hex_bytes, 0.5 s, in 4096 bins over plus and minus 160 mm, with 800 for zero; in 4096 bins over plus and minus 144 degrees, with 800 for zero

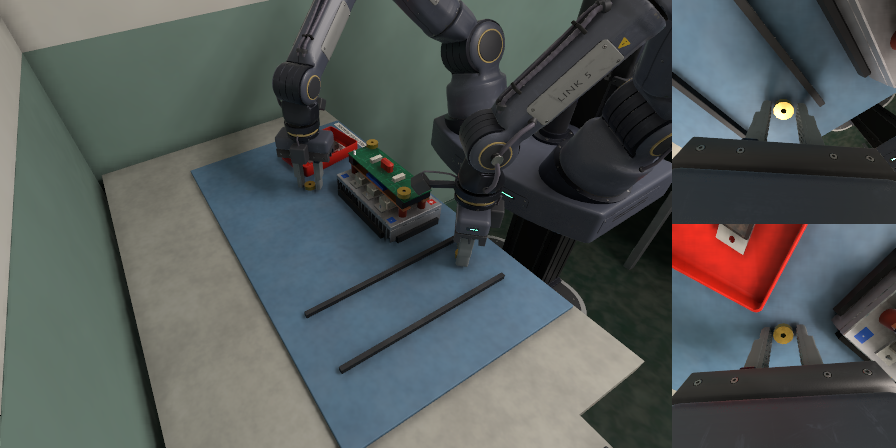R -90 525 704, 0 100 0, 96 0 -27, 31. L 192 526 480, 0 100 0, 27 0 96, 31. Base. Camera 551, -4 68 73, 100 6 0

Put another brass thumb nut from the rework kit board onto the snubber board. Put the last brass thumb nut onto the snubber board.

7FF7FB823800800800FFF7FB7FE81A800800800FFF800800800
